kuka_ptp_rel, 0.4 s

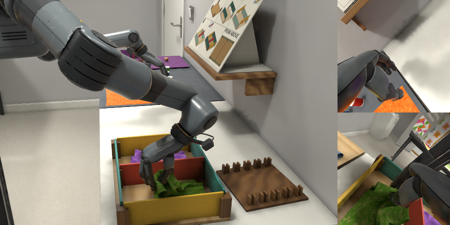R joints 21 70 -52 100 95 -96 -139, 322 -379 890, -10 2 -99, -97 22 10, 0, tips 16 36 123, 24 50 125, 6 51 124, -13 47 121. L joints 12 29 -7 90 41 -62 -17, 600 317 934, -1 0 -100, -91 41 0, 50, tips 17 -13 124, 27 -80 125, 6 -80 124, -16 -80 121. Torso joints 817. Base. Camera 39 -1104 1416, 37 84 -38, 91 -40 0

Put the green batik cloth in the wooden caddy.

R: PTP_REL {A1 -2.35, A2 -2.60, A3 -2.40, A4 -1.62, A5 -1.71, A6 1.41, A7 -0.38}
L: PTP_REL {A1 0.08, A2 -0.01, A3 -0.02, A4 -0.13, A5 0.03, A6 0.02, A7 -0.03}
